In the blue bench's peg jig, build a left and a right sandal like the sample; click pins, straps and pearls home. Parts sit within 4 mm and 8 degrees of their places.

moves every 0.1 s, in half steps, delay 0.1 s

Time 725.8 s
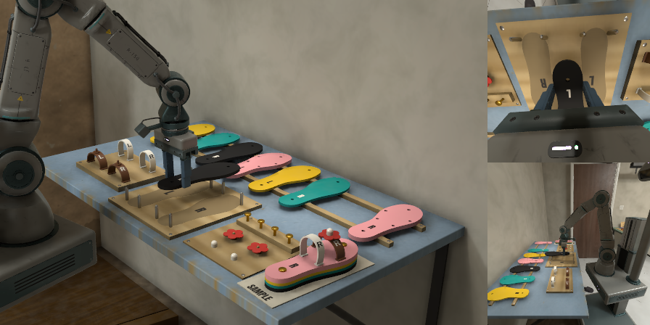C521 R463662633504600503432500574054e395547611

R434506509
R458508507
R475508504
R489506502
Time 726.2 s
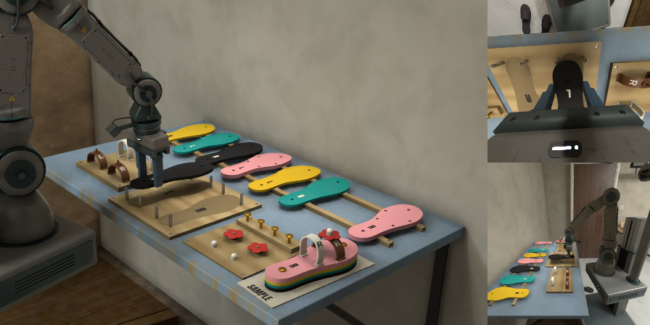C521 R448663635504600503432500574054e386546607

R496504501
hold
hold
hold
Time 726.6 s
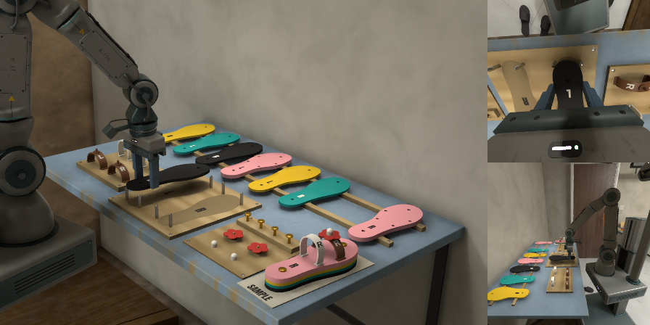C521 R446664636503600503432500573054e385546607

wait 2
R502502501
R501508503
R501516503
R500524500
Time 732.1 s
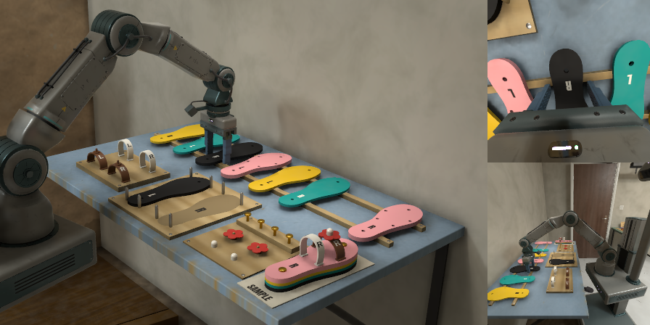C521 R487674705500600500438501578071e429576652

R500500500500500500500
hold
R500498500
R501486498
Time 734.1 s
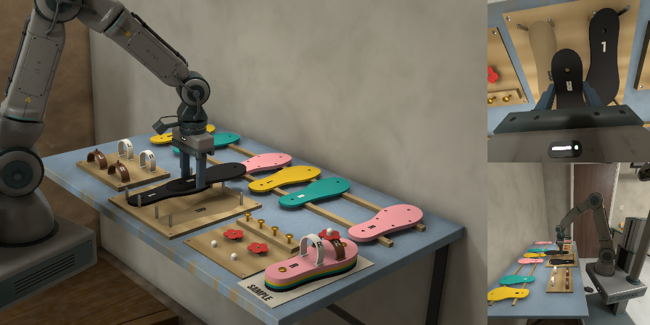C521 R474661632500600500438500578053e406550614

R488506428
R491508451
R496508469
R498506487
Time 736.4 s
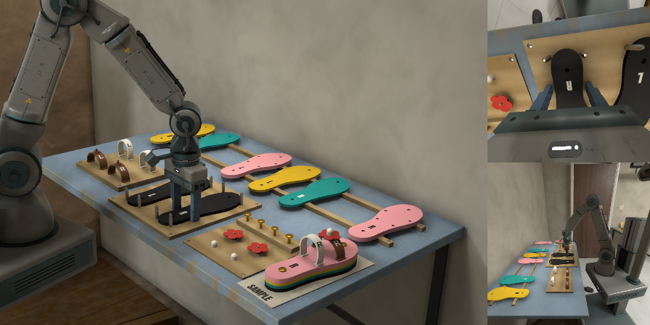C521 R472674614500600499437501578065e411551611

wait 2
R500486500
R498472506500500500506
R499464535
R498466569
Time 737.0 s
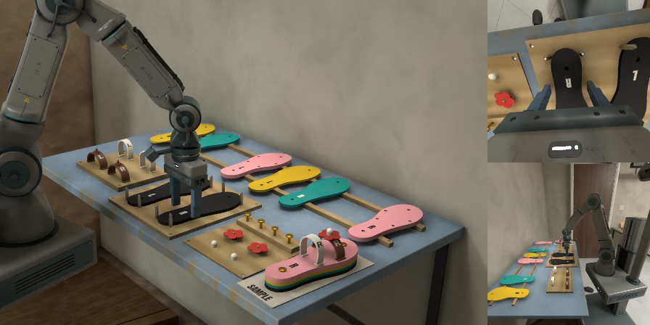C521 R471670615500600499437501578071e409551611

R497474596500498500500
R496482606
R496490611500496500500
R495492613502496501500
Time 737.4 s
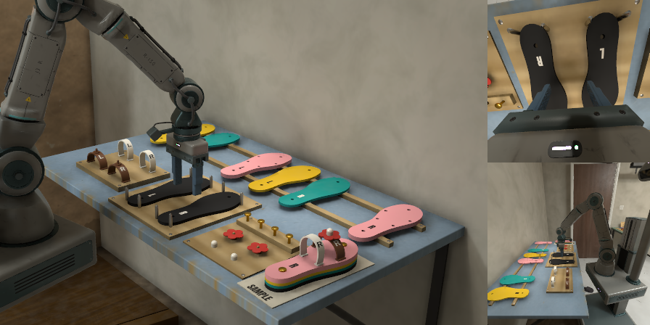C521 R471665636500600498436501577071e406550615

R495494613502496501500
R496494611502496501500
R496496611500496500500
R495496613500496500500
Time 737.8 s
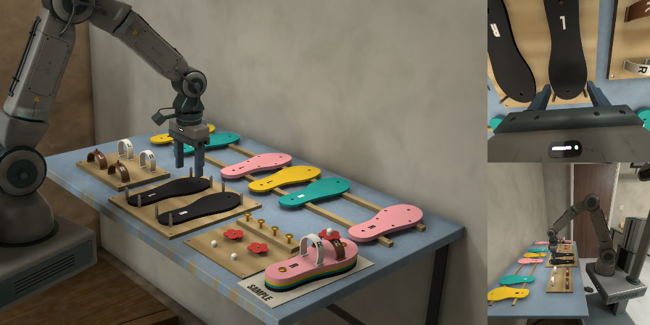C521 R470664660500600499434501575071e409552623

R495496613502496501500
R496496611502496501500
R496496611502496501500
R496498611500496500500
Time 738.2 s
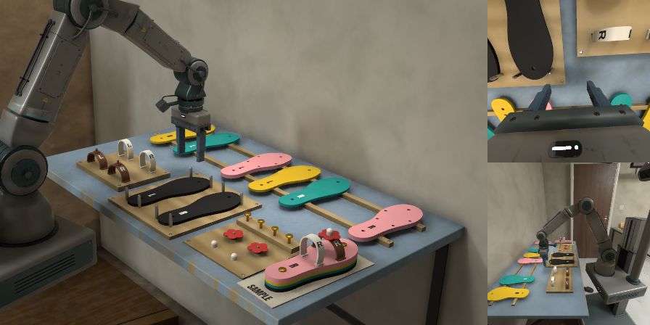C521 R470663684500600499432501573071e413557633

R496498611501496498500
R496498611503496499500
R497500609502496501500
R498502605
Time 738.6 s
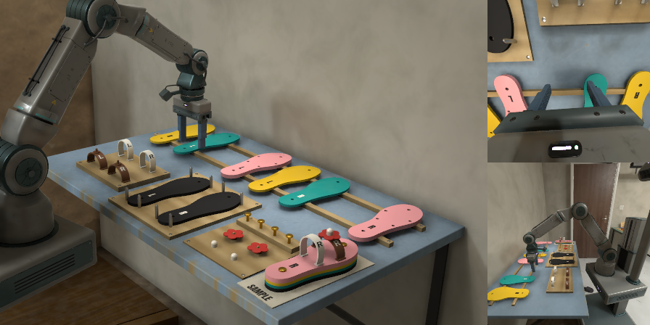C521 R469663707500600499429500571071e417564646

R498506588500498500500
R496506566
R498508544
R499508527
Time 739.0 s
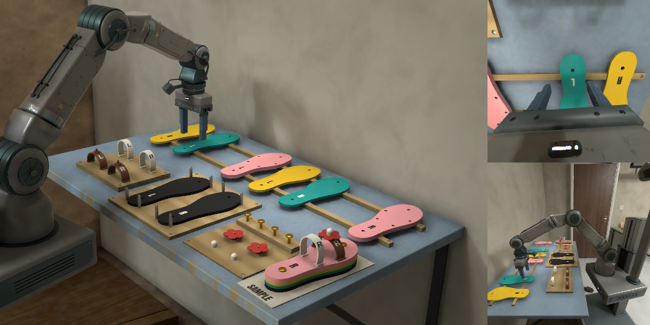C521 R469664723500600499429501570071e420574658

R500508513
hold
hold
hold
hold
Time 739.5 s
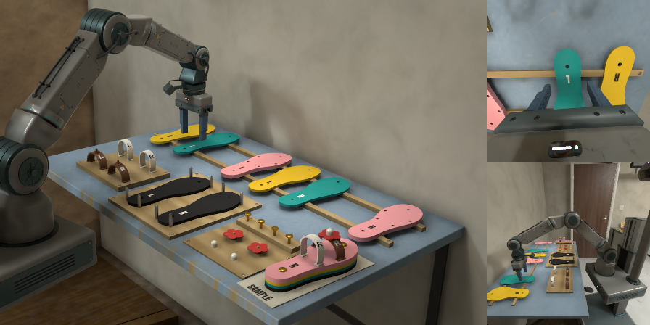C521 R468665727500600499429500570071e420576660

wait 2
R500506500
R500514500
R502526501
R501534503
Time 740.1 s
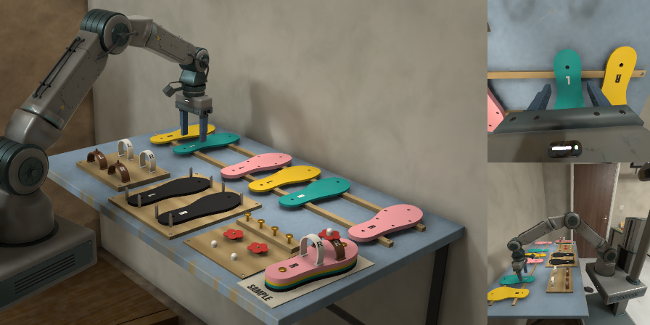C521 R468667727500600499429500570071e421577660

R501532503
R500524500
R500514500
hold
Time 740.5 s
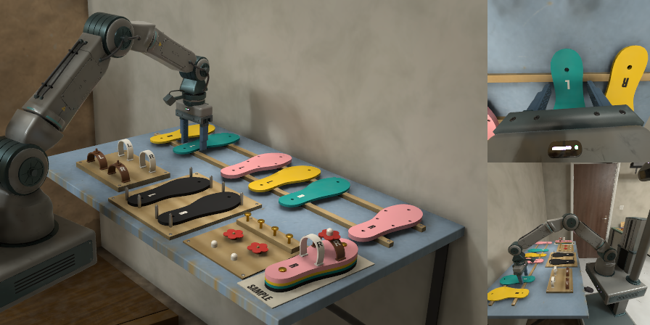C521 R469673727500600499429500570071e422579662

R500502500
R500500500501500498473
hold
R500500500500500500500
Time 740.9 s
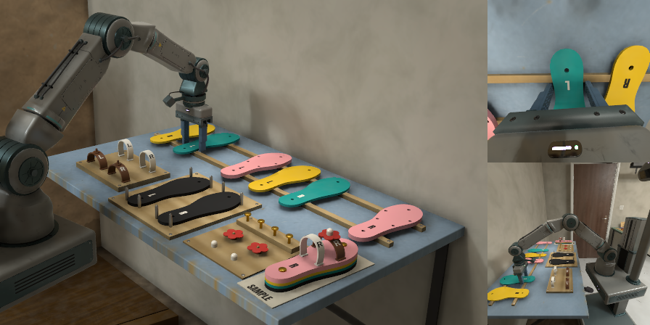C521 R469674728501600499429501570056e422579662

hold
R500498500
R500488500
R499472496
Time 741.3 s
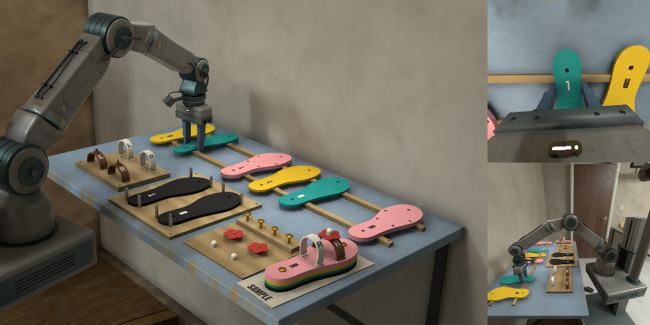C521 R469673728500600499429501570048e422579662

R496452480
R493436459
R487440434
R482456411500502500500
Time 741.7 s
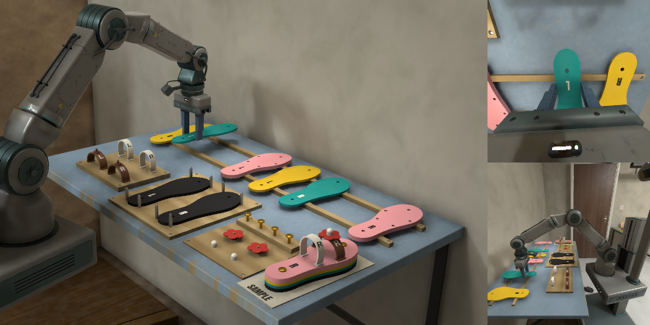C521 R468665723500600499429501570046e419573657

R480472398
R479480396
R481488394
R481494394
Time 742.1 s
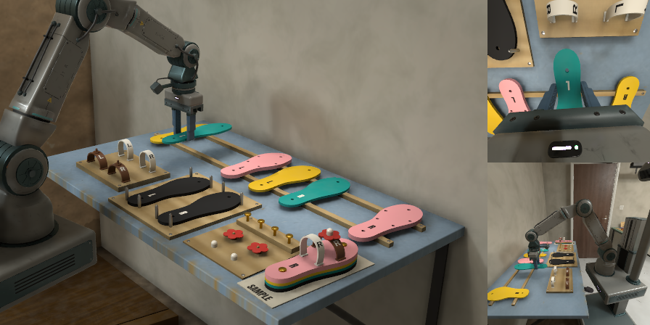C521 R463657701500600500429500571046e412560643

R479496394499502502500
R479498396
R479500396
R479502396498502499500
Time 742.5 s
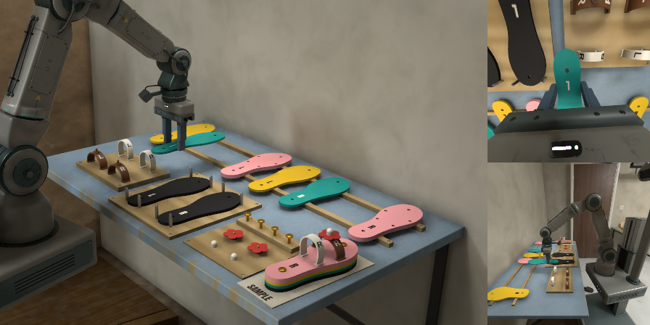C521 R458657678500600500430500571046e404552629

R479504394
R479506394
R480510398
R482512405500502500500
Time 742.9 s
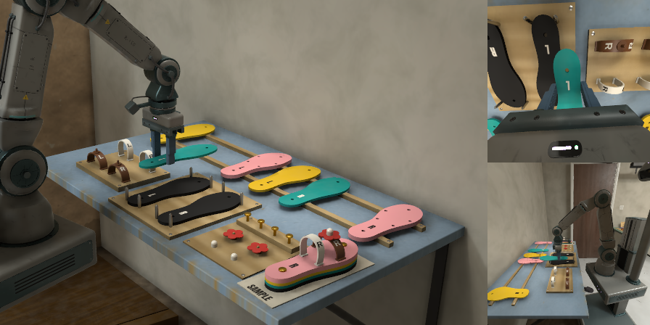C521 R454658655500600500430500572046e395548617

R484518423
R488520443
R495520466
R498518482
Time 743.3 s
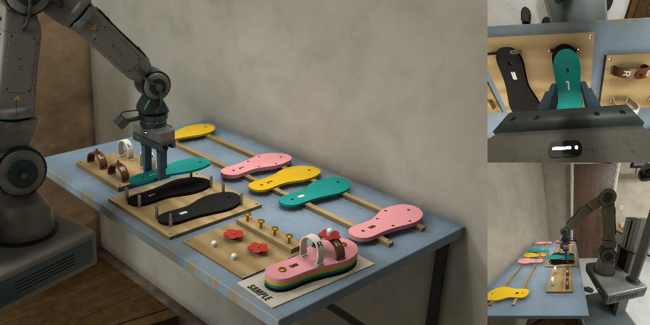C521 R450662640500600500431500572046e390546610

R500512494
R500506500
R500502500
hold
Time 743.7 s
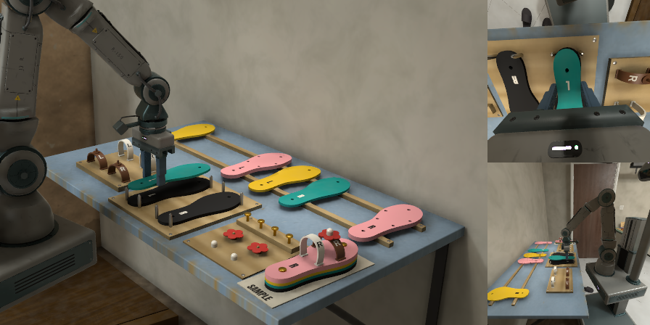C521 R450664639500600500431500572046e391546611

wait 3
R500504500500498500500
R500510500
R499522502
R498530499
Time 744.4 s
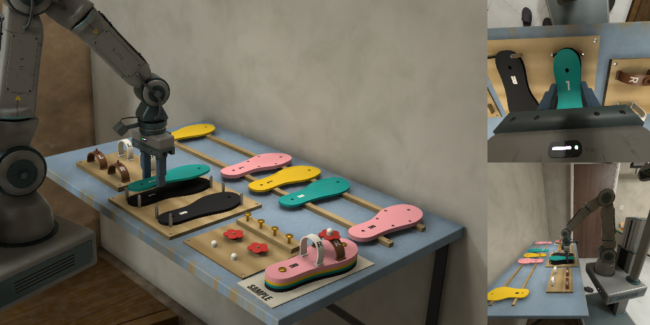C521 R450665639500600500430500572046e392547611

R500532500
R500526500
R500516500
R500508500500500500519
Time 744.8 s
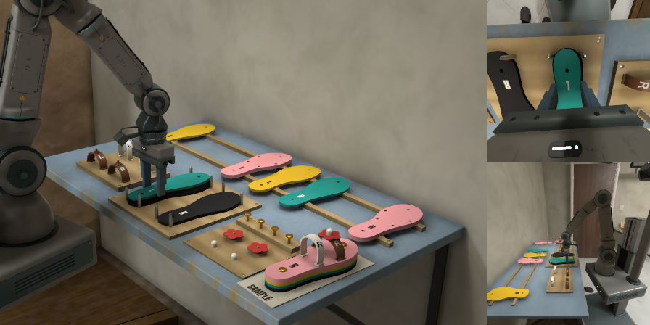C521 R450671639500600500430500572046e396548614

hold
hold
hold
hold
hold
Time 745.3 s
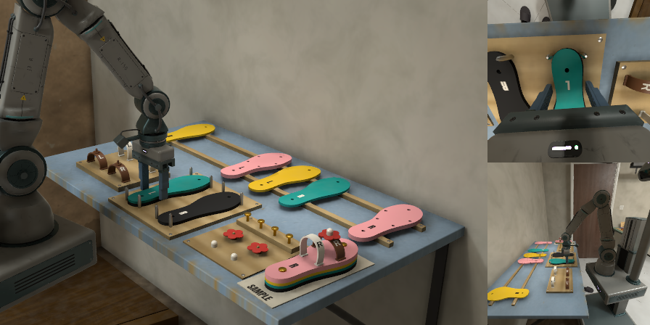C521 R450672639500600500430500572065e397548614

R502486501
R508474501500500500506
R540468501
R575470502
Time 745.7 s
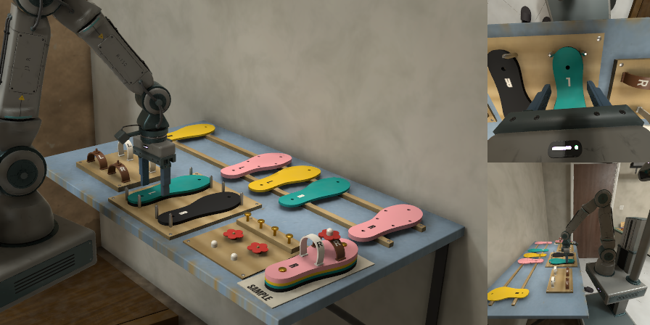C521 R451669639500600500430500572071e395547613

R600478504499502502500
R611486504500504500500
R614492505500504500500
R614494505500504500500e576532519
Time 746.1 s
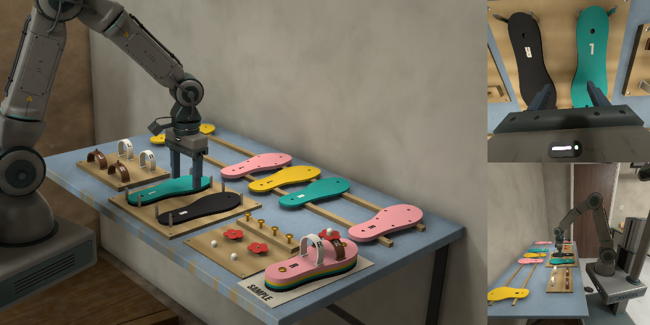C521 R470664640499600500431500573071e405550617

R613494503501504498500e577536516
R613496503501504498500e576540518
R613496505500504500500e578546518
R614498505500504500500
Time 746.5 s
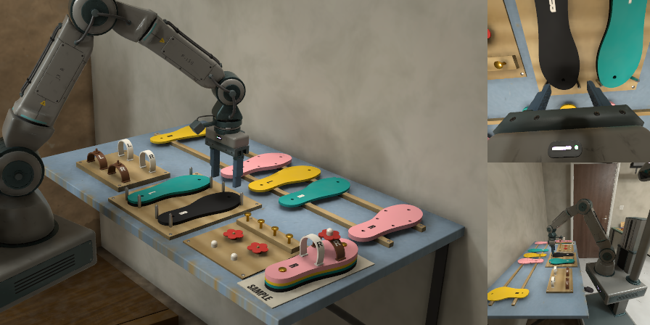C521 R494663640499600500433500575071e422558622

R615498503501506498500
R614500505
R613502505501504498500
R608502505501504498500
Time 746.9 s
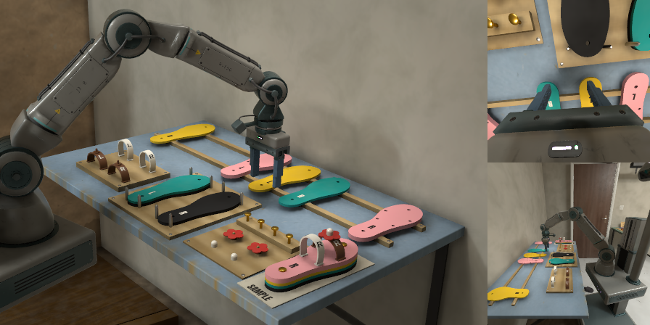C521 R521663641499600499436500577071e439571625

R592504504
R573506504
R548508502
R529508501
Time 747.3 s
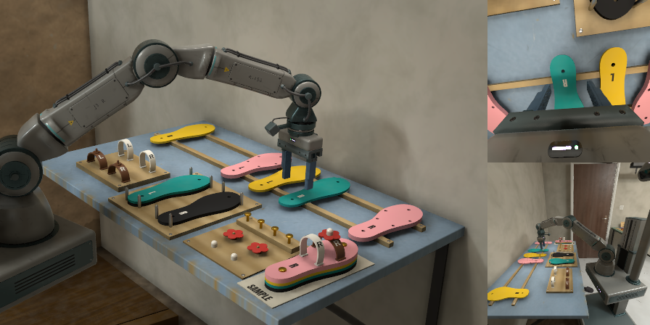C521 R539664642499600500437500578071e454587626

R515506501
R506504500
hold
hold
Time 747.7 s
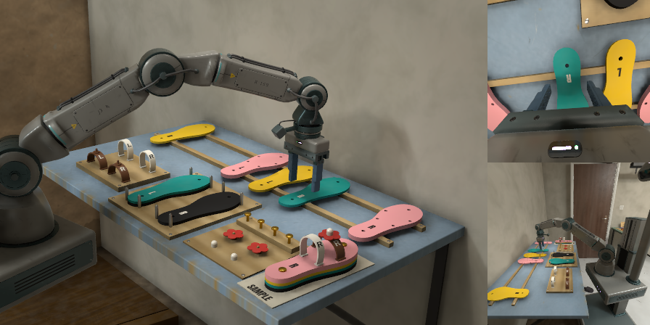C521 R542665642500600500437500578071e457592626

hold
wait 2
R500506500
R500514500500502500500
R500526500
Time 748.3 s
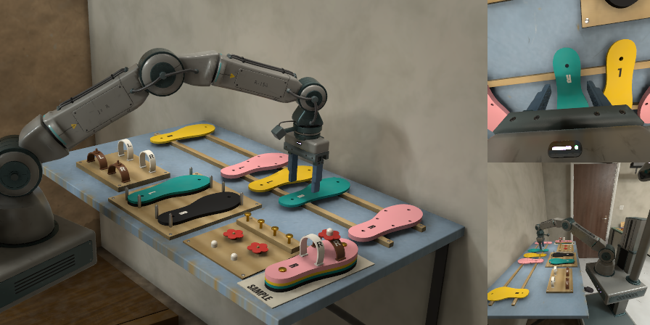C521 R542666642500600500437500578071e457592626

R500532500
R500530500
R500524500
R500514500
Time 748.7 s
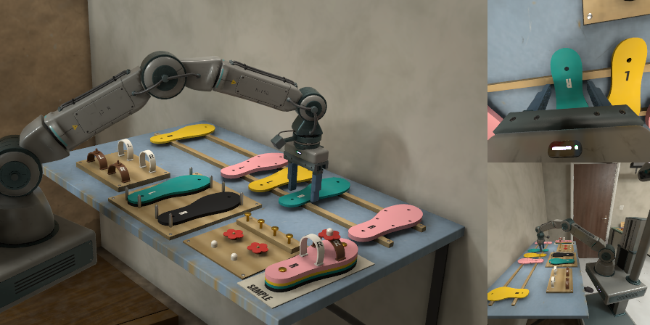C521 R542672642500600500438500578071e458593626

R500508500
hold
hold
R500502500499500502472
hold
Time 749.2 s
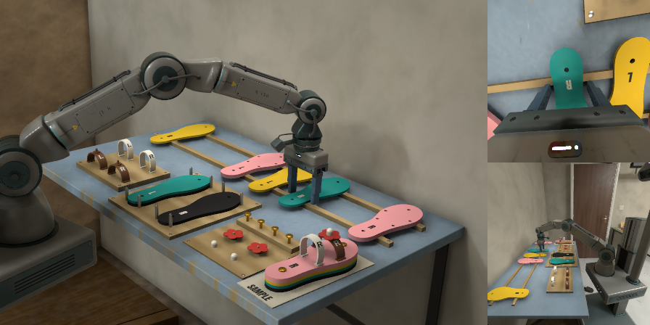C521 R542674642500600500438500578071e458594626

R500502500500500500500
hold
R497500501
R500488500
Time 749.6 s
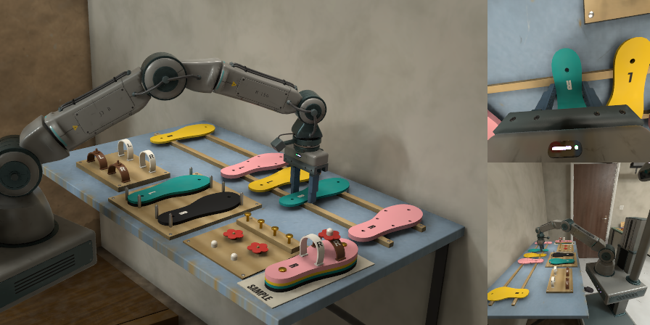C521 R542674642500600499438500578051e458594626

R494474498
R468464487
R437462474
R412466466500500500497
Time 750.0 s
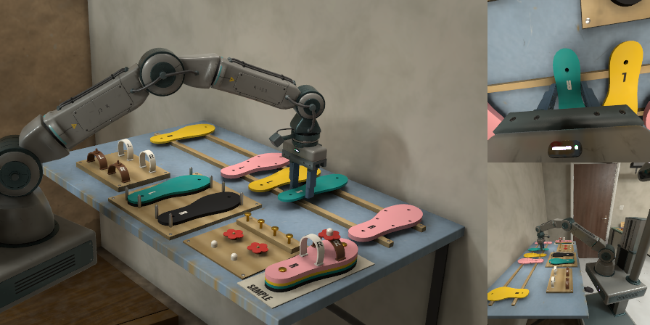C521 R540670641500600499438500578046e456589626

R403476463500500500497
R399484461
R398488459
R396490458
